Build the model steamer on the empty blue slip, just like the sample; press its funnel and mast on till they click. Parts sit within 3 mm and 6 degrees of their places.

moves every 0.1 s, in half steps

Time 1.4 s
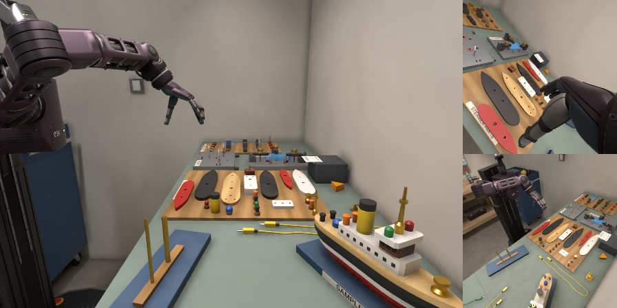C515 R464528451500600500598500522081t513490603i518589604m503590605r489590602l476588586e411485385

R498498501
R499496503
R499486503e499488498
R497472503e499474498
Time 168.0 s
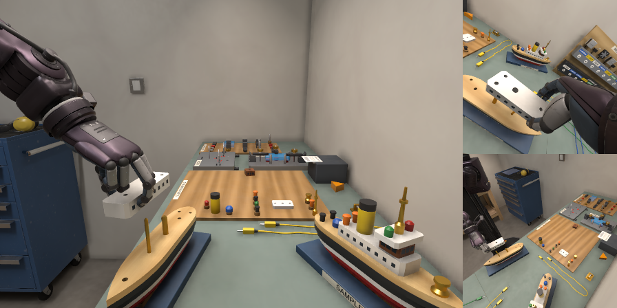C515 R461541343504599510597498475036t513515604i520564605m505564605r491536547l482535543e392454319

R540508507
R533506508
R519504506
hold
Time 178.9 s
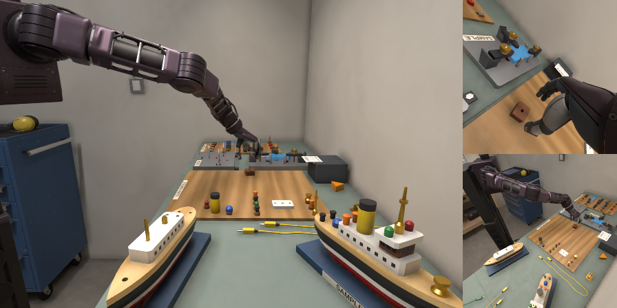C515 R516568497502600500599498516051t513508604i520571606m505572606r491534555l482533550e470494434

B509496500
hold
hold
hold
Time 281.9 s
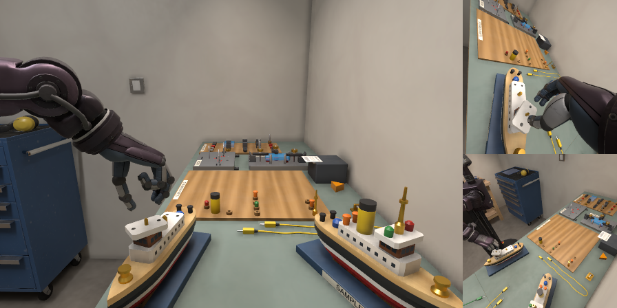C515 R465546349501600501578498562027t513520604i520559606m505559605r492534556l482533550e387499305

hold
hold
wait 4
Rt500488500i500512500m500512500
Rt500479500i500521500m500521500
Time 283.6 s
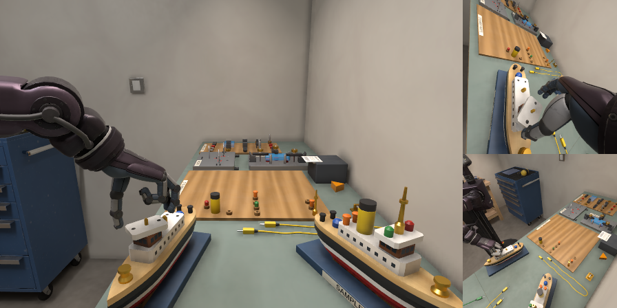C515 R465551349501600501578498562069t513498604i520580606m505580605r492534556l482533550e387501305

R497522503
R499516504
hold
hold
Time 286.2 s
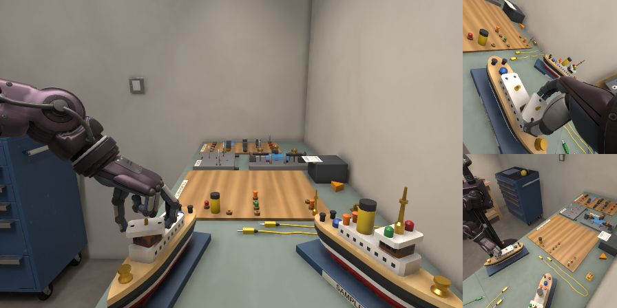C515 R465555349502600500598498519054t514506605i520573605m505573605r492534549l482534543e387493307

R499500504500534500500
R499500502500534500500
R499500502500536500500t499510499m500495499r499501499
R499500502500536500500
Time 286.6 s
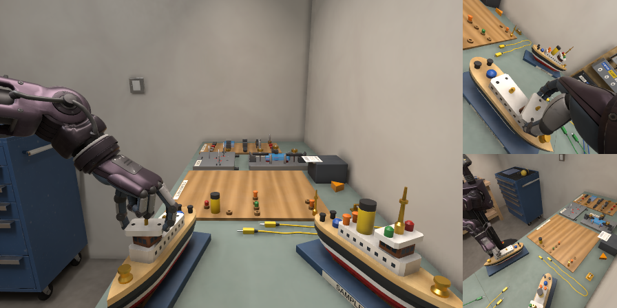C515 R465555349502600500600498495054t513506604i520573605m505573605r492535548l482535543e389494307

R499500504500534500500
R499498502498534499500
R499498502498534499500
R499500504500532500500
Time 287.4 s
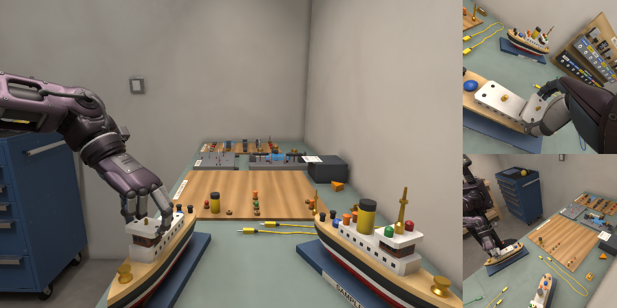C515 R465555349502600500592498461054t513506604i520572605m505573605r491535547l482535543e396496310

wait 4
Rt500505500i500497500m500498500
Rt500499500i500499500m500499500
Rt500498500i500502500m500502500
Rt500496500i500504500m500504500
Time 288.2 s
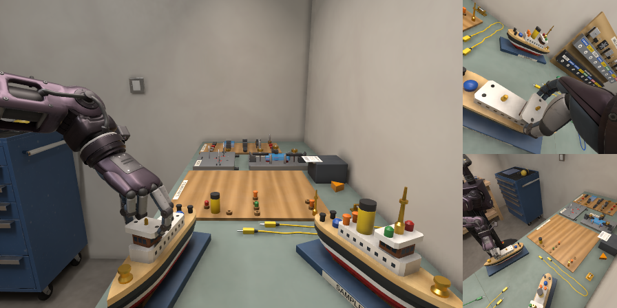C515 R465555349502600500592498461057t513504604i520574605m505574605r491535547l482535543e396496310

Rt500493500i500507500m500508500r500500501l500500501
Rt500494500m500505500r500500503l501498502
Rt500497500i500503500r500499503l500498504
Rr500499505l500499503
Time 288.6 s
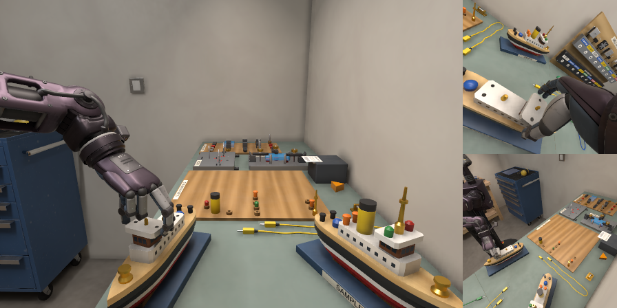C515 R465555349502600500592498461069t513498604i520580605m505580605r491535550l482533546e396496309

R499492504r500499504l500500502e503486505
R499480504r500499504l501500501e498472506
R499474502499498502500r500500502l501500501e498470508
R499476502499494502500r500500502l500500501
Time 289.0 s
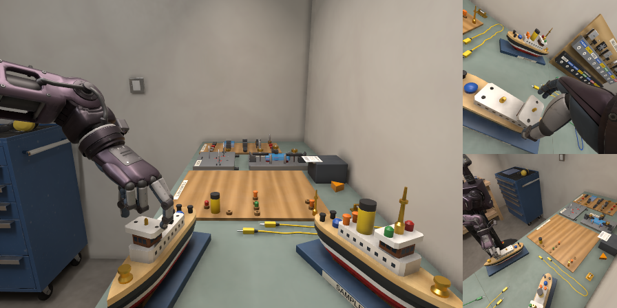C515 R465551349501600499592499462069t513499604i520580605m505580605r491534555l482533548e396491310

R499484502500488500500l500500501
R499494502501478498500l500500501
R499498502500470500500l500500501
R499498502500464500500l500500501
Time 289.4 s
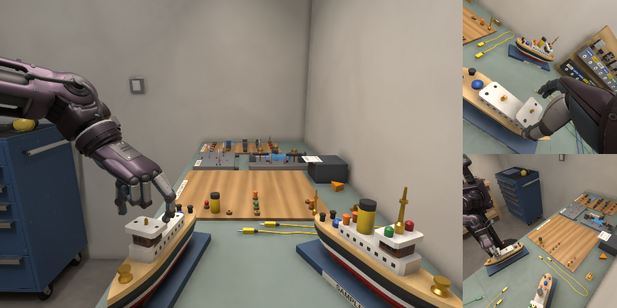C515 R465550349501600500597499477069t513499604i520580605m505580605r491534556l482533549e392490309

R499498502498462499500l501500501
R499500502500460500500
R499500504500460500500
R499500502500460500500l500500501
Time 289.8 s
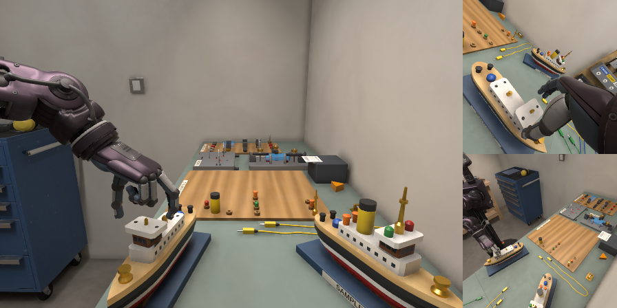C515 R465550349501600500600499505069t513499604i520580605m505580605r491534556l482533549e388489308

R499500502500460500500
R499500502500460500500
R499500504500460500500
R499500502500460500500
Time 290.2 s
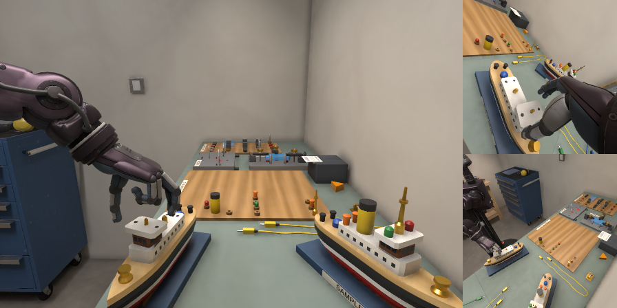C515 R465550349501600501595499532069t513499604i520580605m505580605r491534556l482533550e386488308

R499498502500462500500
R499498502500460500500
R499500504498460499500
R499500504498460499500
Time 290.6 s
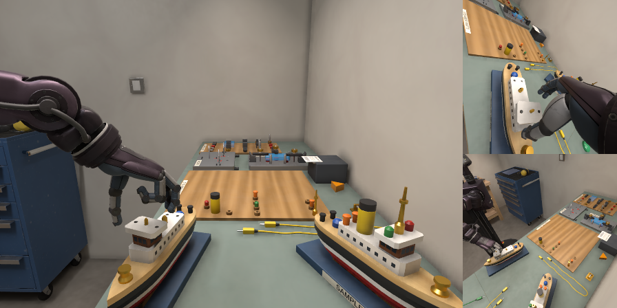C515 R465550348501600501583499556069t513499604i520580605m505580605r491534556l482533550e386493306

R499500504500460500500
R499500504500460500500
R499498502500460500500
R499498502500458500500
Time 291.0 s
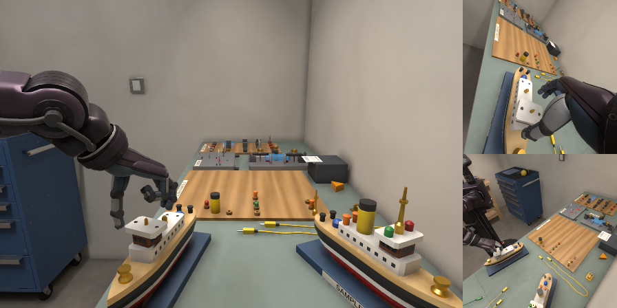C515 R465550349501600502564498576069t513499604i520580605m505580605r491534556l482533550e388501306

R499498504500460500500
R501500504498464499500
R501500504498468499500
R499500502500476500500
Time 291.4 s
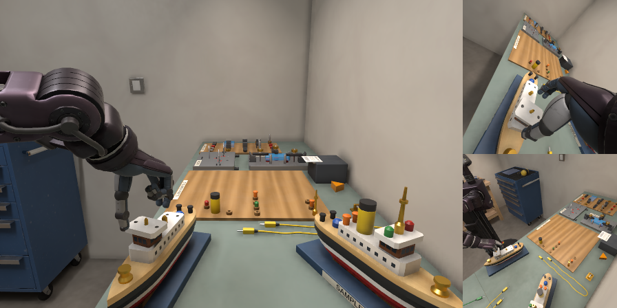C515 R465550349501600501544498590069t513499604i520580605m505580605r491534556l482533550e393505307

R499500502500486500500
hold
R499498504
hold
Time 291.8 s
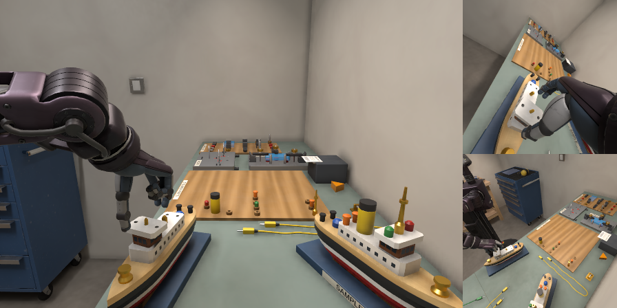C515 R465550349501600502540498591069t513499604i520580605m505580605r491534556l482533550e394506307

hold
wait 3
R499512502t500507500i500494500m500495500
R499522502
R499526502i500494500m500495500
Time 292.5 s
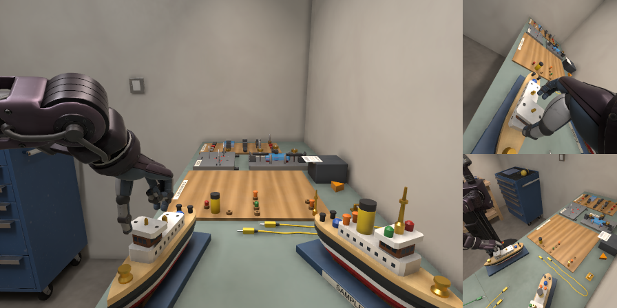C515 R465552348501600501541498591060t513503604i520575605m505576605r491534556l482533550e394507307

R499524502t500502500i500499500m500499500
R499524504t500506500i500497500m500497500r500500499l500500499
R499522504t500502500i500498500m500497500l501500500
R499522502t500505500i500497500
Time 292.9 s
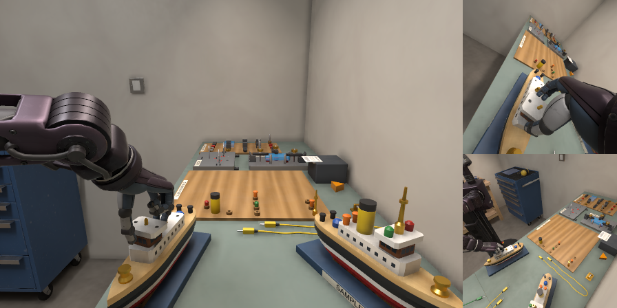C515 R465557349501600502541498591052t513508604i520572605m505573605r491534555l482533550e394508307

R499518502t500499500i500499500
R499510502
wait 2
R499500504
hold
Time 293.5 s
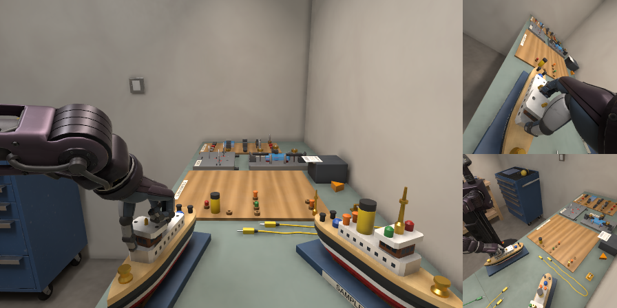C515 R465559348501600502541498591051t513507604i520571605m505572605r491534555l483533550e394509307

Rt500506500i500495500m500495500
hold
Ri500495500m500495500
Rt500504500i500495500m500495500
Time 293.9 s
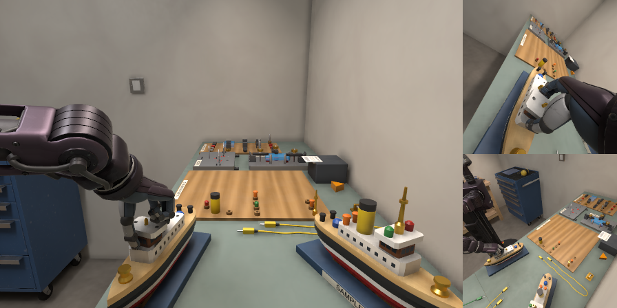C515 R465559349501600501541498591041t513513604i520566605m505567605r491534555l483533550e394509307

Rt500504500i500495500m500495500
Ri500495500m500495500
Rt500503500i500495500m500495500
Rt500504500i500495500m500495500
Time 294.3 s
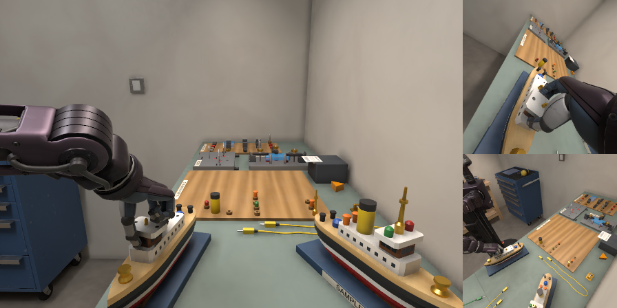C515 R465559349501600502541498591032t513516604i520561605m505561605r491534555l483533550e394509307

Ri500501500m500499500
Rt500503500i500499500m500499500
Rt500507499i499496499m500497499r500500498l500500498
Rt500508498i499494499m500495498
Rt500509498i499493499m500494498r500500497
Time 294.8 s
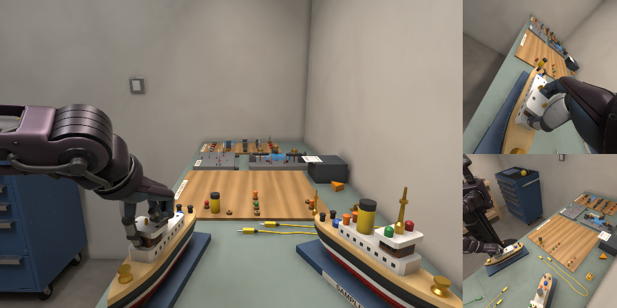C515 R465559349501600501541498591030t513518604i520560605m505560605r492534553l482533548e394509307

Rl501500498
R499498502500498500500r500500498
R499498502500494500500i500495499r500500498l501500498
R499500502500490500500t501509499r500500498l500500498
R499500502500488500500
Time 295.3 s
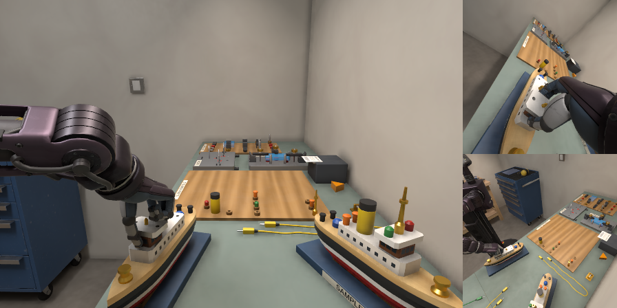C515 R465559349501600502536498593030t513517604i520560605m505560605r492533551l483533546e395510307

R499498502500486500500r500500498l500500498
R498498501500484500500
R499500502500486500500
R499500502500488500500
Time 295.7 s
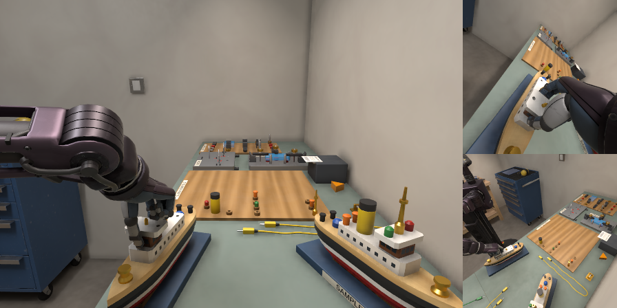C515 R465559349500600502527498596030t513518605i520560605m505560605r492533549l482533544e397511308

R498498501500492500500r500501499l500501499
hold
hold
R499500502
Rr500501499l500501499
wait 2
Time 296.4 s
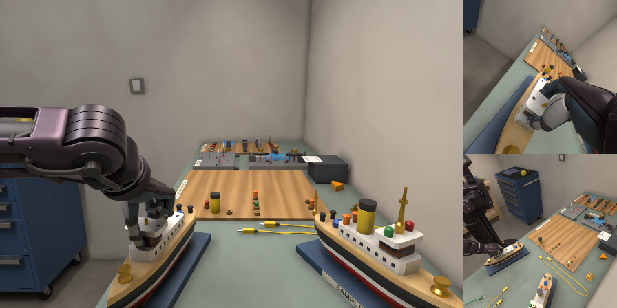C515 R465559349500600502524498597030t513518605i520560605m505560605r492535547l482535542e398511308

Rt500504499i500497499m500497499
Rt499500500i500499500m500499500r500499501l500499501
Rt500498500i500502500m500502500
Rt500496500i500504500m500504500
Rt500490500i500511500m500511500r500500501l500500501
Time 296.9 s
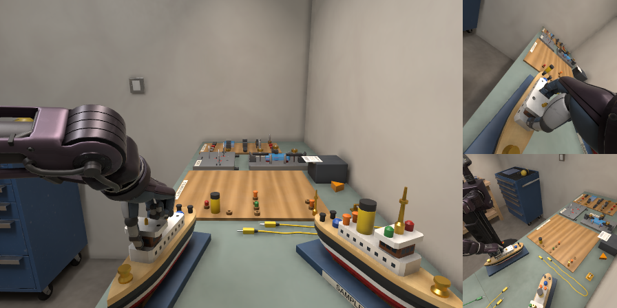C515 R465559348500600502524498597036t513515605i520563605m505563605r492534548l482534543e398511308

Rt500489500i500511500m500511500r500500502l501499503
Rt500493500m500508500r500500504
Rm500503500l501499505
hold
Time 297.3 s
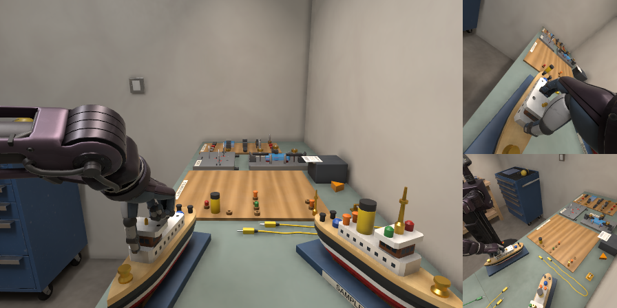C515 R465559348500600502524498597054t513506605i520573605m505573605r492534552l482533548e398511308

Rr500500502
R499492502
R499480502r500500502l500500501
R499466504i499500500
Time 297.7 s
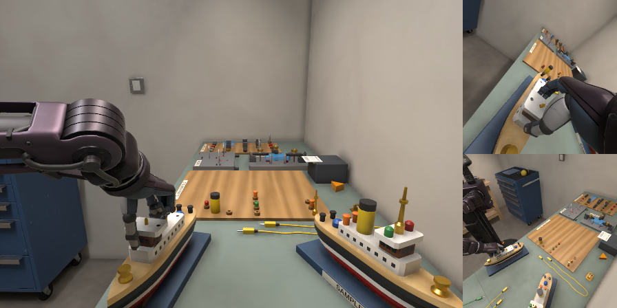C515 R465557348500600502524498597054t513506605i520573605m505573605r492534554l482533550e398510308

R497456503r499500502
R497454503e501474502
R499458502r500500501e501472502
R499468502
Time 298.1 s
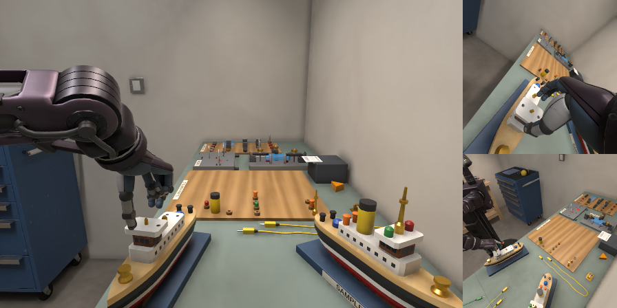C515 R465548348500600502524498597054t513506605i519573605m505573605r492534555l482533550e397506309

hold
hold
hold
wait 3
R507490512500504500500t500511500i500489500m500488500
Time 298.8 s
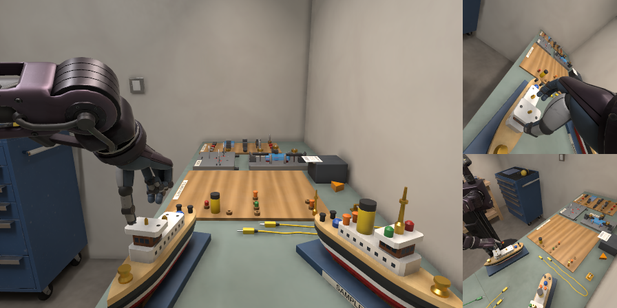C515 R465547348500600502525498597054t513506605i519573605m505573605r492534555l482533550e397505309

R515482525500510500500t500512500i500488500
R532490547500518500500t500511500i500489500m500488500
R546504564500526500500t500503500
R558514580500534500500t500503500i500496500m500496500
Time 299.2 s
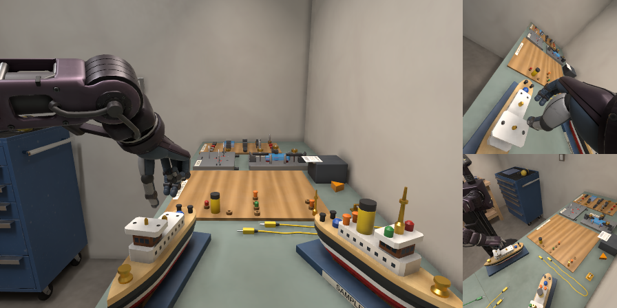C515 R472546358500600502538498593030t513517605i519560606m505559606r492534555l482533550e402504311

R564516588501538498500t500504500
R565516590502540499500t500504499i500497499m500497499r500500499
R567518591502542499500t500502500i500499500m500500499r499500500
R567518591502542499500t500501500
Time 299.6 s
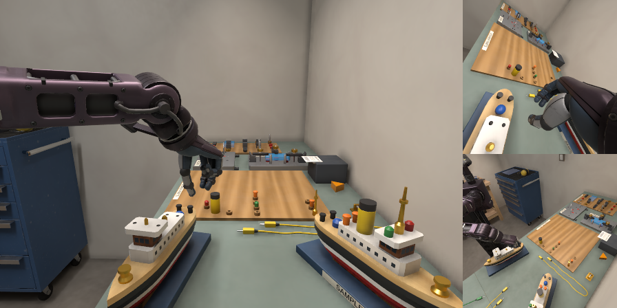C515 R485550375501600503562497579024t513521604i519558605m505557605r492534555l482533550e413503319

R567516593502540499500m500501500
R565516590502540499500
R565518590501540498500
R565518590501542498500r501500500
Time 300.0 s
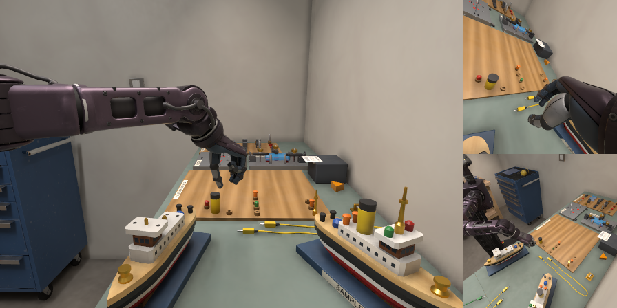C515 R498553393501600504580497559024t513521605i519558606m505558605r491534555l482533550e426508332

R565516590501542498500
R566516588502540499500
R563520585503540497500
R552536572501536498500e533532599
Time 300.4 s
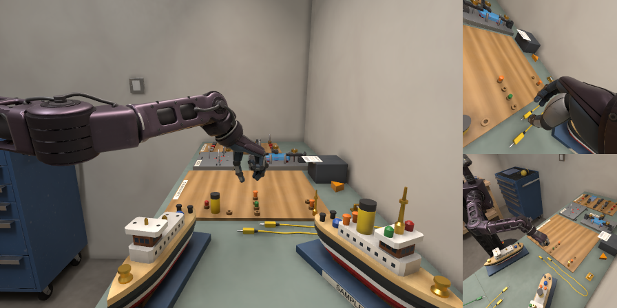C515 R511558410503600505594496535024t513521605i519558606m505558605r492534555l482533550e437518351

R540552556501532498500e525526586
R524554532499522498500
R509544511499512498500
R500524500
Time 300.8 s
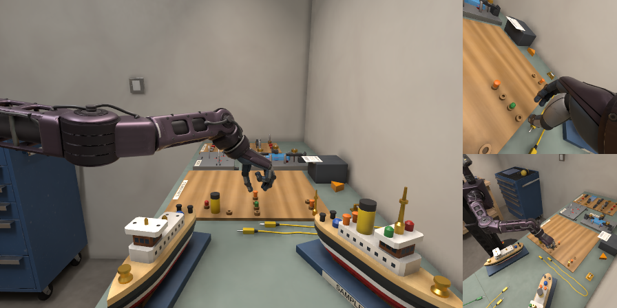C515 R516568416504600504597496523024t513521605i519558606m505558605r492534555l482533550e440522364

R496508499501502498500
hold
R498498499
hold
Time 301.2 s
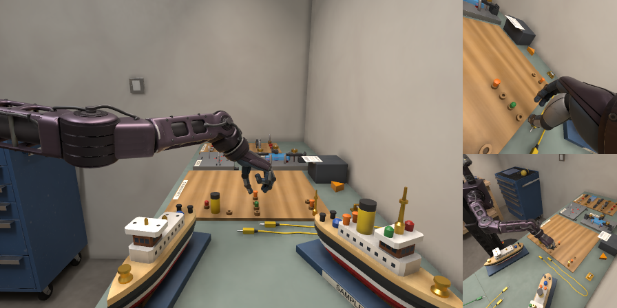C515 R516568416504600505597495522024t513521605i519558606m505558605r492534555l482533550e440523363

hold
B504503500
B514510500
B527519501
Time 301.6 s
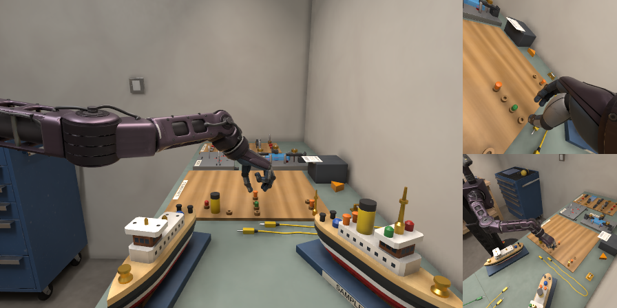C515 R516568419504600505597495522024t513521605i519558606m505558605r492534555l482533550e440523367

B536525502
B539527502
B533523501
B522515500
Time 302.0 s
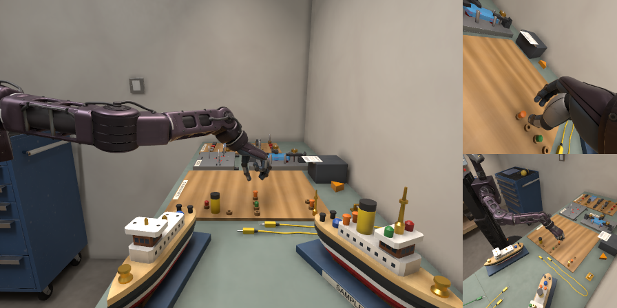C515 R517568441504600504597495523024t513521605i519558606m505558605r492534555l482533550e441523386

hold
hold
hold
hold
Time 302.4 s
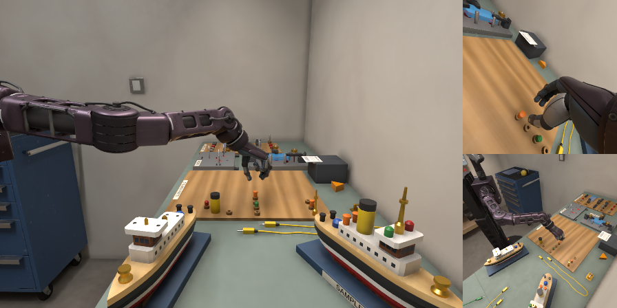C515 R517568439504600505597495522024t513521605i519558606m505558605r492534555l482533550e441522388

hold
hold
hold
hold
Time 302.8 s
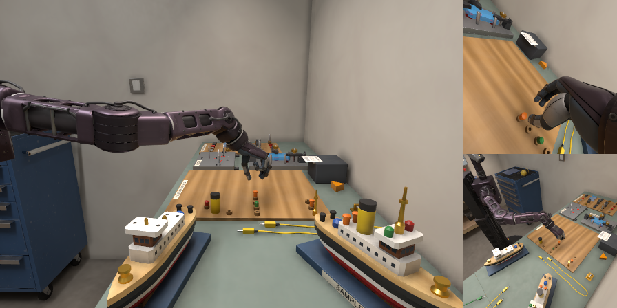C515 R517568441504600505597495523024t513521605i519558606m505558605r492534555l482533550e441523388

R499514498
R499530498
R499536498
R499530498500502500500
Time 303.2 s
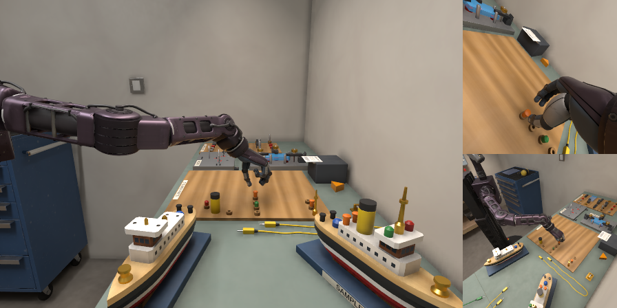C515 R517574440504600505597495523024t513521605i519558606m505558605r492534555l482533550e441524389

R497518497
R496506499
hold
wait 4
R496496499
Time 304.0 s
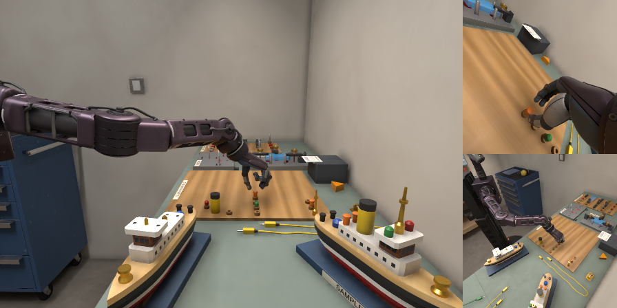C515 R517575440504600504597495522024t513521605i519558606m505558605r492534555l482533550e441525389

hold
hold
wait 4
R498512499
R498526499
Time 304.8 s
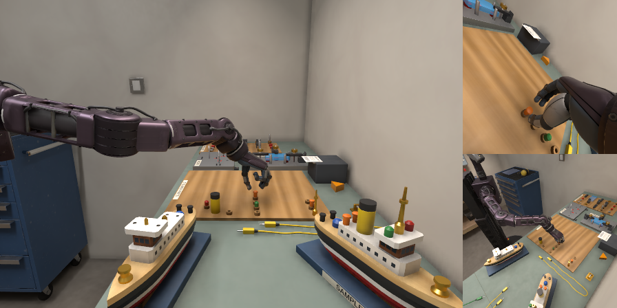C515 R517576440504600505597495522024t513521605i519558606m505558605r492534555l482533550e441525389

R498532501
R498526501
R498516501
hold
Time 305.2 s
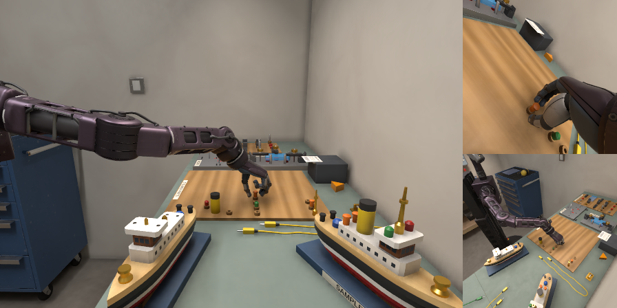C515 R517581440504600505597495522024t513521605i519558606m505558605r492534555l482533550e441528390

hold
hold
Rt500506500i500494500m500496501
hold
Ri500494500m500495500
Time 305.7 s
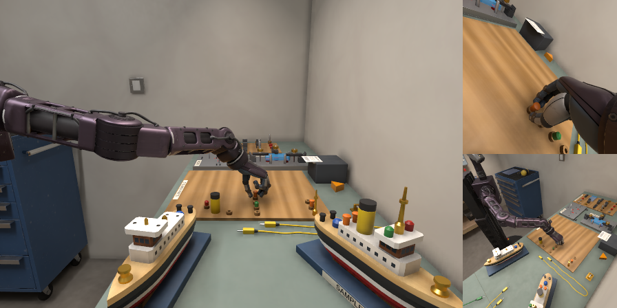C515 R517582440504600505597495522015t513526605i520553606m505554606r492534555l482533550e441528390

Rt500505500i500494500m500494500
Rt500505500i500494500m500494500
Rt500505500i500494500m500495500
Rt500501500i500498500m500494500
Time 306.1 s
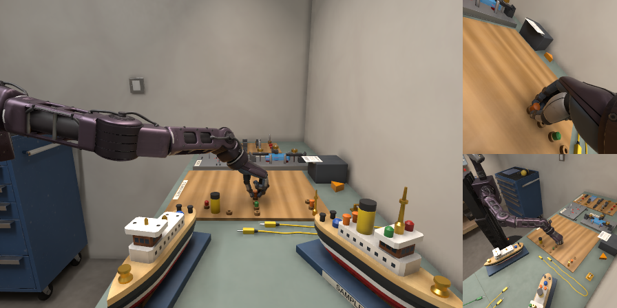C515 R517582440504600505597495522007t513529605i520549607m505548606r492534555l482533550e441528390

Ri500499499m500494500
Rt500503499i500496498m500498499
Rt500508498i499493498m500499498r500500499l500500499
Rt501511497i499492498m500499498r500500497l500500498
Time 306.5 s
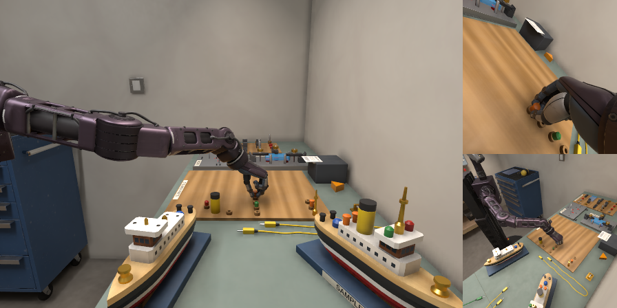C515 R517582440504600505597495522003t512530605i521548606m505544604r492534555l482533550e441528390

hold
R498490499t503508498l501500498
R498476499r500500498l501501498
R495460496r500500498
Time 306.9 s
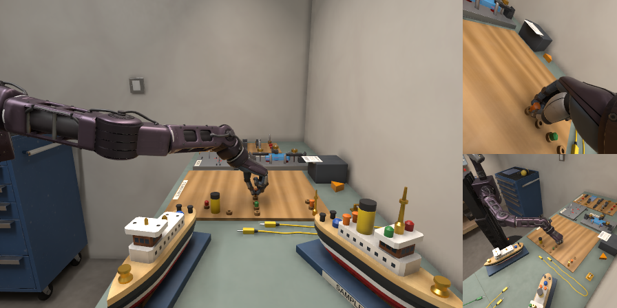C515 R517579440504600504597495522002t512531605i521548606m505543604r492534552l483533547e441527390

R490450493501498498500
R480448477500494500500r499500498l500500498
R464450454500490500500
R450456431500486500500i497492497
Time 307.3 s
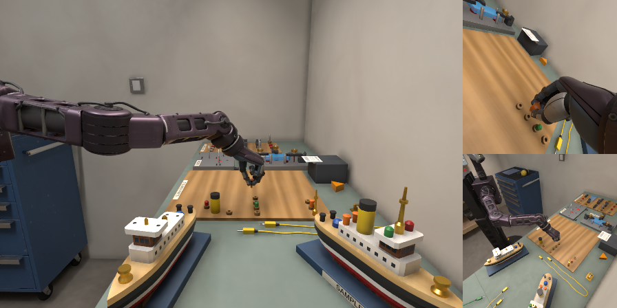C515 R513569433505600505596494526002t512531605i521548606m505543604r492534550l482533545e439522381

R437460417500482500500t504508498r500501499l500501499
R431462409500480500500
R429462408499480502500
R430462406501480502500
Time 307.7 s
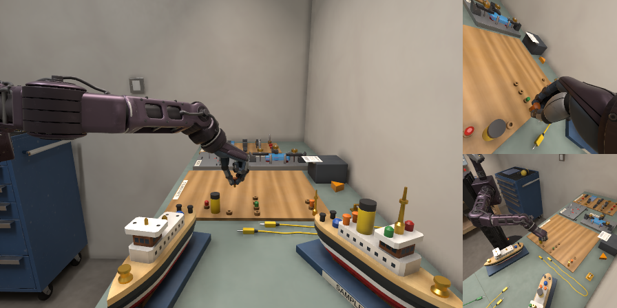C515 R500562415504600505592494539002t512531605i520549606m505543604r492535549l482534544e430510360

R431464409501482502500e428440418
R433464409499482502500r500501499
R433464409499480502500
R431462409499480502500
